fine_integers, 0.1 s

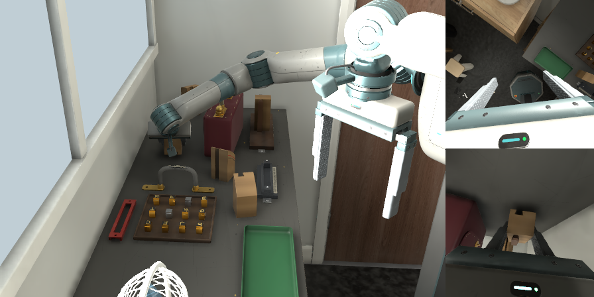R 372 -834 40, -46 -58 -67, 79 -62 0, 56. L 588 29 377, 0 0 -100, 0 -100 0, 128. Base. Camera 1169 416 812, -55 -68 -48, -78 63 0
37162,-83435,3970,23257,11354,-10304,5578,58804,2939,37689,-31395,-6,35,12800,0,0,0

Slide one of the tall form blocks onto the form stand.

36274,-83701,10447,23353,11371,-10171,4550,58778,3002,37706,-31397,-6,10,12800,-3,-1,-2
